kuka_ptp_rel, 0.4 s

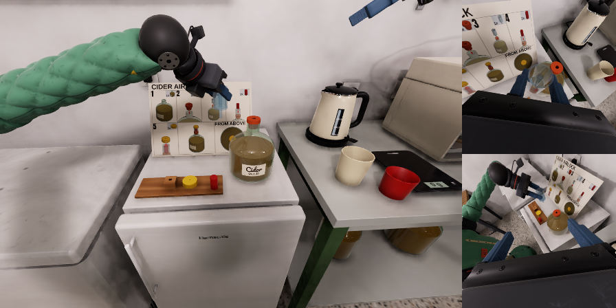R joints 79 59 -25 115 -59 89 0, 585 -288 476, 23 77 -60, 93 -35 -9, 110. L joints 95 40 -69 125 -112 73 51, 691 -11 298, 61 -47 -63, -61 -79 0, 41. Torso joints 528. Base. Camera 150 -8 457, 83 -5 -55, -6 -100 0

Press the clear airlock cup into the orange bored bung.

R: PTP_REL {A1 -0.23, A2 0.13, A3 0.08, A4 0.03, A5 0.04, A6 -0.07, A7 -0.16}
L: PTP_REL {A1 0.75, A2 -6.53, A3 -1.85, A4 -4.11, A5 -2.22, A6 0.83, A7 2.31}
L: GRIP(30.7)
SET_torso({t1 0.9})
